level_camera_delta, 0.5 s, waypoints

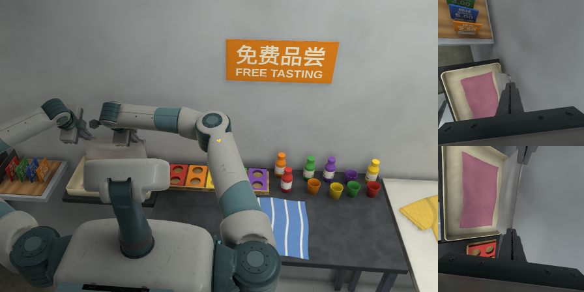R -330 901 1151, 5 82 57, 8 -57 82, 2. L -514 901 1169, 5 82 57, 8 -57 81, 2. Base. Camera 1076, -1 63 77, 100 1 0

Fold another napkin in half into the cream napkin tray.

R500500501500500500498 L499500500500500500498 B500500500
